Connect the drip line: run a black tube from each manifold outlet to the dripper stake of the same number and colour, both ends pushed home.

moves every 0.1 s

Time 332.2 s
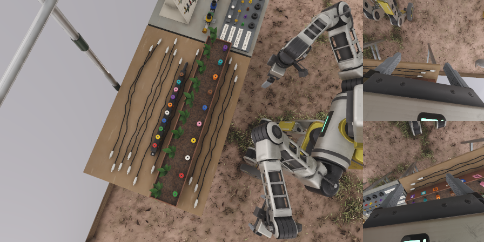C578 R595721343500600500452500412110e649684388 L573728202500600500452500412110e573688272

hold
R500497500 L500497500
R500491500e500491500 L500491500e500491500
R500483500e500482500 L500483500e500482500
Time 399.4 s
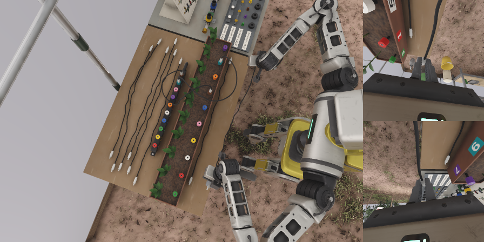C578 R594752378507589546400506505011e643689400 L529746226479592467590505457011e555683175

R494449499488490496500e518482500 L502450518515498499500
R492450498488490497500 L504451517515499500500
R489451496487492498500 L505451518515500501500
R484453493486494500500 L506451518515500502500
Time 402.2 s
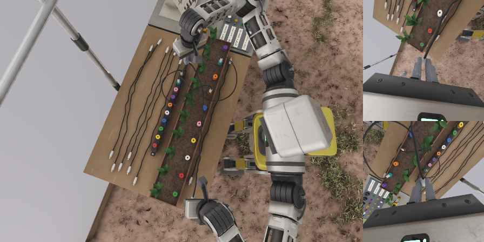C578 R502700348498600492415494448011e556673395 L506701215474597504597526497011e559673156

L502499501 B509500511
R504498501 L502499501
L502499502
hold
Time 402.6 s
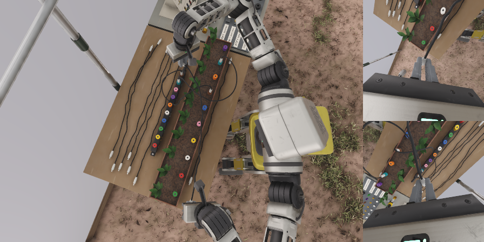C578 R500700347497600492416494447011e551673394 L506701213474596503596526499011e558673156

hold
hold
hold
hold
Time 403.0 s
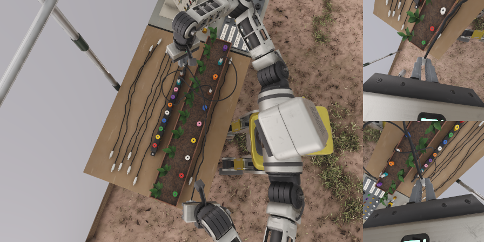C578 R500700347498600492416494447011e551673394 L506701213474596503596526498011e558673156

hold
hold
hold
R502501502498499499500 L501502506502500500500
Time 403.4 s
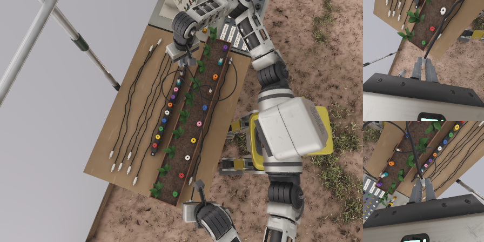C578 R499700347498600492416494447011e551673394 L505701213474596503596526499011e558673156

R503503504495498498500 L501506514504500499500
R505506507491497497500 L501511526507501498500
R508508510487496496500 L502515535511501498500
R510509511485496495500 L504517542513501498500
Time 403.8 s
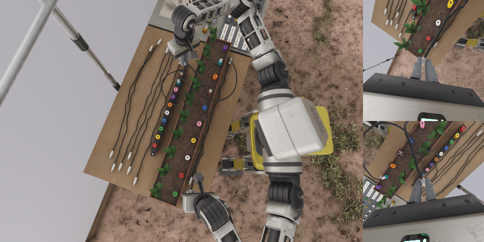C578 R502702350503598479418490444011e556677398 L506706224476596514597524500011e555673157

R511510512484495495500 L504518546514501497500
R511510513483494494500 L505520548515502496500e485502508
R510511513483494494500 L506520548515502496500
R506512509483495493500 L507519548515502496500
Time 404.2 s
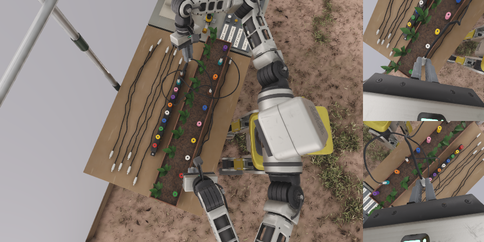C578 R507707355513589456421482441011e563684402 L508714245482592534598518503011e548675161

R500514505484495492500 L507519548515502496500
R490518497486495491500 L507519548515502496500
R480521489487495490500 L507519548515502496500e479511514
R472525482488496489500 L507520547516502496500e479513516
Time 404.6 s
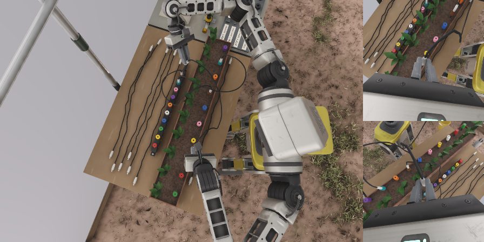C578 R503714354528574439423479439011e557687400 L512723266489583554599511503011e538679167

R469529480489497488500 L508520547517502496500e479518517
R474534482492499488500 L508520547517502496500e479522517
R481540486497502489500 L508521546517502496500e479526521
R489546492501505491500 L507522541515502497500e482526519
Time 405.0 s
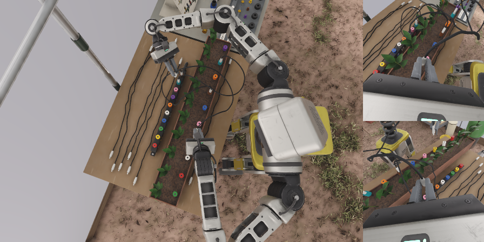C578 R491730347542559431421486440011e540693390 L516732287496568574600503502011e529688175

R495549495503507492500 L506524533512501497500
R497549497504507493500e494515493 L504524522508501498500
R498546498504506494500 L502522512504501500500
R499539499503504496500 L501516505502500500500
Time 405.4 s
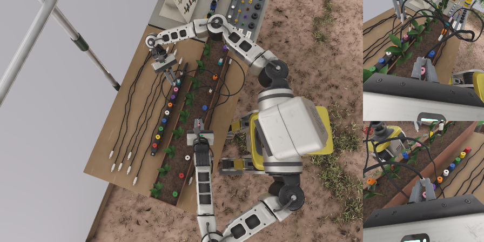C578 R489751345541557429415498448011e536700387 L518742297500558582600500500011e524698182

R500531500502502498500 L500511501
R500520500 L499506500
R500512500 L499503499
R500506500
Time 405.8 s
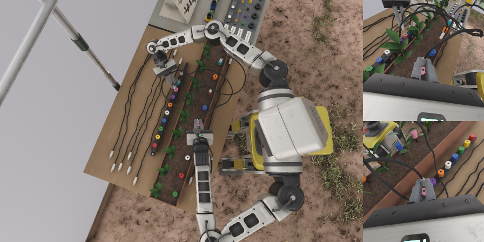C578 R489761345541558430414500449011e535705384 L518745298500557582600500500011e524700182

R500502500
hold
hold
hold
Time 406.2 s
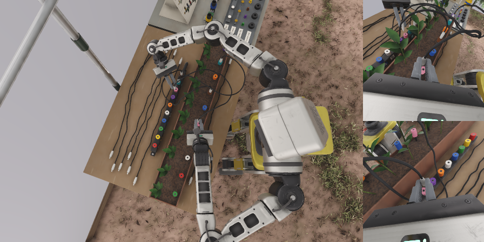C578 R489762345541558430414500449011e535705384 L518745298500557582600500501011e524700182

R502507503498500499500 L504507499501500500500
R504515506497500498500 L507514497502500500500
R503515506 L506514497
R502511504499500500500 L504511499
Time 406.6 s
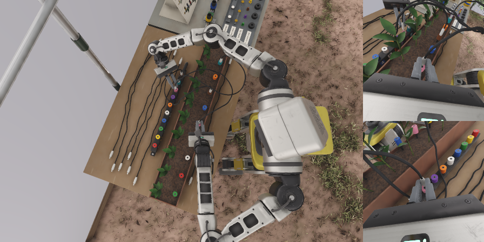C578 R490766347542555428414500449011e534709383 L520749297500556583600500501011e526704181

R501511501499500500500 L502510500
R500511500 L500511500
R500515500502500501500 L499516499498500500500
R500523500505500502500 L500523499495500500500e497506506
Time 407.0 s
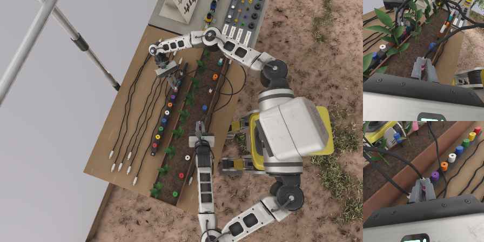C578 R491770347542555428414499449011e533711381 L520753297499555583600501501011e526707181

R499522501505501502500 L500522499
R499522501 L500521499494500498500
L500520499
hold
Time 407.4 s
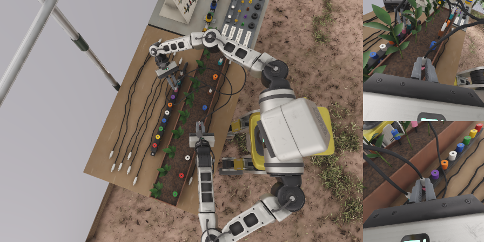C578 R491771347542555428414499449011e533712380 L520754297498555583600502501011e526707181

hold
R499518501 L500518499
R499508500502500500500 L500509499496500498500
R499499500500500499500 L500499500499500498500
R500497500 L500496500
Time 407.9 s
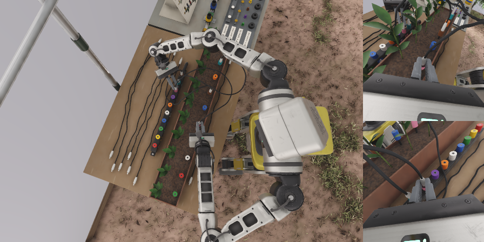C578 R491771347543554428414500449011e533712381 L520754297499555583600501501011e526708181

hold
hold
R501499500 L501500500500500500500
hold
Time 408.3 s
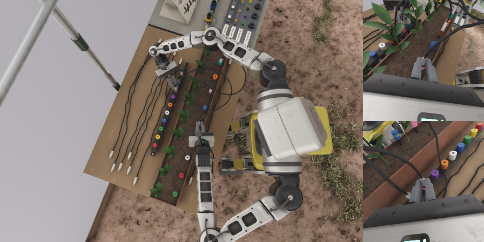C578 R491771347542555428414500449011e534712382 L520754297499557582600500501011e526707181

hold
hold
R500500500500500500500
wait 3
L500500500
hold
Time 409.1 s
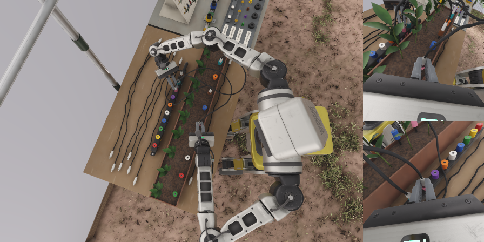C578 R491771347542555428414500449011e534712382 L520754297499557582600500501011e526707181

hold
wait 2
R500500500500500500513 L500500500500500500513
hold
hold
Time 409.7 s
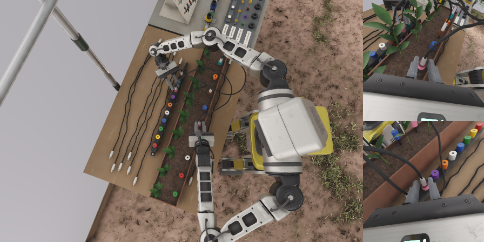C578 R491771347542555428414500449024e534712381 L520754297499557582600500501024e526707181

hold
hold
hold
R500498501 L500498499
R498493503499500500500 L500494497501500500500
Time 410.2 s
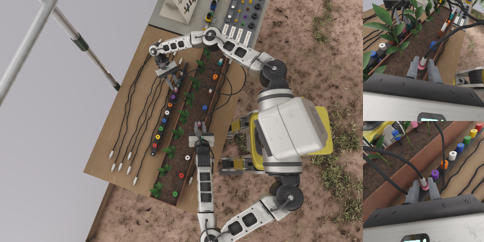C578 R491770348542555428414500449024e534711381 L520754297499556583600500501024e526707181

R496487505 L501489494
R495481507501500501500 L501484491500501500500
R495476508505500503500 L499477487497501500500
R495471507508499506500 L500470484494502500500
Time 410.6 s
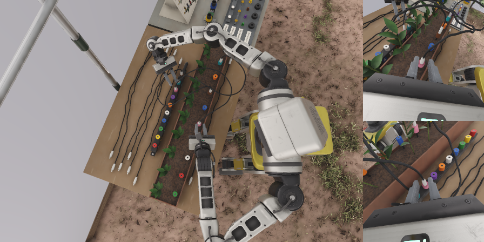C578 R488761351541560431414499449024e534707383 L520745292500558581600500500024e527701177

R496468503511498508500 L499464482491503501500
R497466500513498510500 L499459480488504501500
R498465498514497511500 L499457479486505500500e506462496
R498465498515497512500 L499459477485505500500
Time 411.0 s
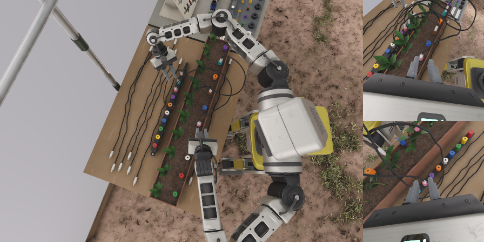C578 R487746351532578446417497445024e540695390 L520727283504572569600501493024e530686174

R498465499515498512500e511475508 L498467473485505501500
R498465501514498512500e510477506 L497479467485504503500
R500464504512498513500e513479507 L495491461486504504500
R502462509511499515500 L495502456486504505500
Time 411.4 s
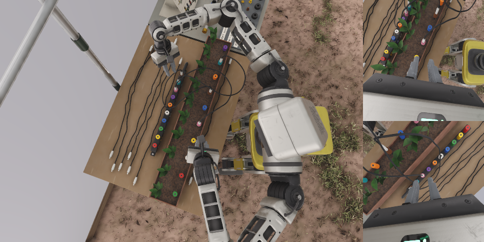C578 R487730352516592465419492442024e545685394 L518719267504586551599503486024e535677171

R504462513509500515500 L495508452486504505500
R505464514507500515500 L494510451485504505500
R505470513505500513500 L494511451485504505500
R503479510504500509500 L494511451486504506500
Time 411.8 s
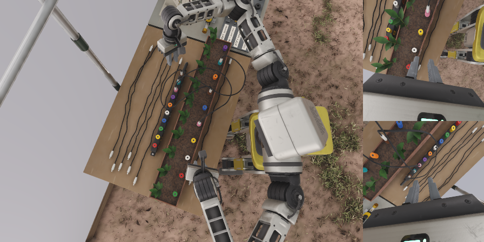C578 R489715358495597475422481441024e555681398 L516723245499595531597508479024e544678163

R502488506502500505500 L494511452486504506500
R501495502 L494510456487503505500e518502488
R500499501 L495508465489502504500e515502490
R499501500500500500500 L497505476493502503500e511501494
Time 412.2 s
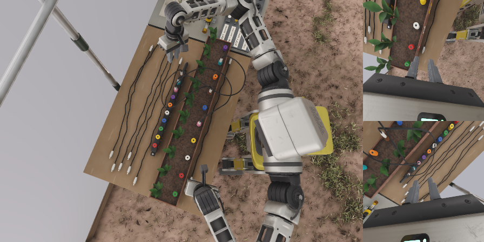C578 R489713359492597476422479441024e557681399 L514727228493599515596511473024e552680157

L498503486496501501500e506500497
R500500500 L499501494e501500500
L500501499499500500500
hold
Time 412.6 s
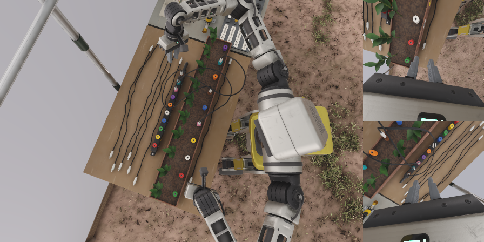C578 R489713359492597476422479441024e557681399 L513728225493599512595510472024e553680156

hold
B497500497
B487500486
B473501470
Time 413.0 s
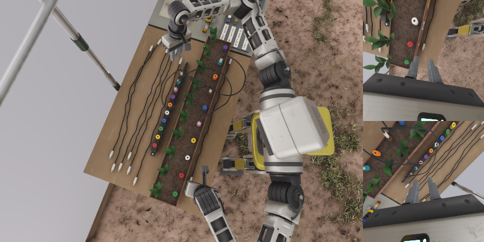C578 R495713362492597476421479443024e561681400 L515728228494599513595510469024e553680157

R504499501 L502498501 B459502454
R504499501 L502498501 B450502443
R502499501 L501499501 B444503438
B443503437
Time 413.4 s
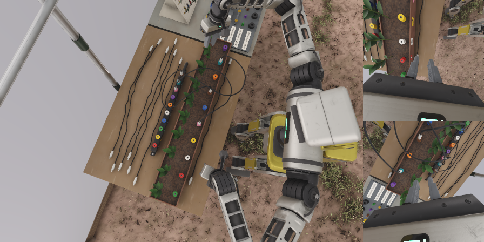C578 R535713378487597478412479458024e603681403 L530728242496599513588510453024e555680165

B447503441
B456503449
B467502462
R497501499 B481501478
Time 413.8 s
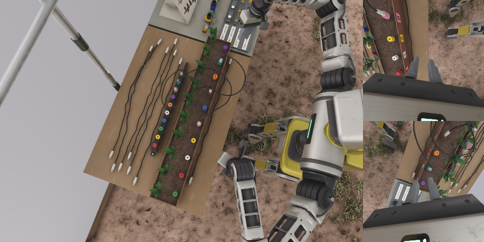C578 R568713384484597480407478471024e643681399 L545727251497599514580510441024e558680172

L498501499
R497501500 L498501499
R497501500
hold
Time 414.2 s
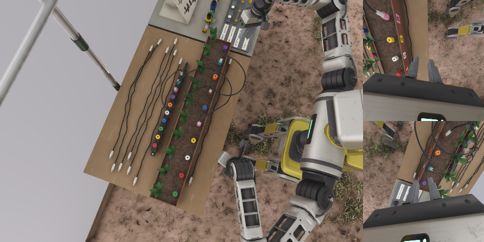C578 R568713384484597480407479471024e645681399 L544728251498599514580510441024e558680172

hold
hold
hold
R502494503501499501500 L496500496499501502500
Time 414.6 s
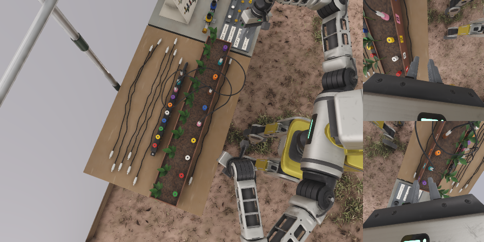C578 R568713384484597480407479471024e645681399 L544728250497599514580510441024e558680172

R505488507503498503500 L490501491497501504500
R509481512506497506500 L483502484495502507500
R512478516508495507500 L478505478493502510500
R513484516510493507500 L476510472491502510500
